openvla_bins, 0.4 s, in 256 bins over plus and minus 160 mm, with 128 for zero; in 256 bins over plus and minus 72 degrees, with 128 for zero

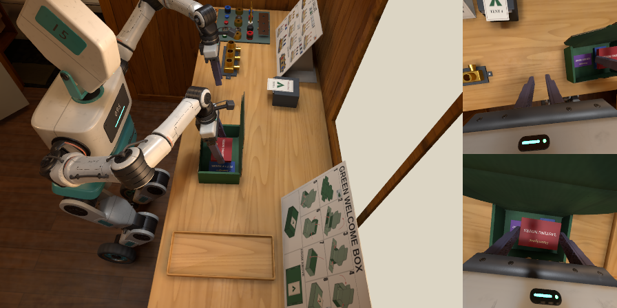R -36 -23 1152, 25 58 78, -4 81 -59, 104. L -50 -297 1253, 15 65 75, -4 76 -65, 30. Base. Camera 1029, 2 -58 -81

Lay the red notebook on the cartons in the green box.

129 124 133 128 128 127 188 128 128 128 128 128 128 59 128 128 128
